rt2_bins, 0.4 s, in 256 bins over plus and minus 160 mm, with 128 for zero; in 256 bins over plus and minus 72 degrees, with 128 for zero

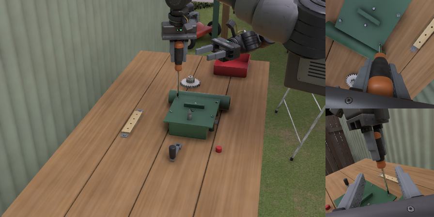R 500 -125 192, 40 92 0, 92 -40 0, 54. L 545 -24 203, 2 -2 -100, 81 59 0, 29. Base. Camera -102 1060 721, 48 -73 -49, -84 -54 -1

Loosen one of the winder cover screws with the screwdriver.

0 128 128 128 128 128 128 129 127 131 140 128 128 100 254 128 128 128
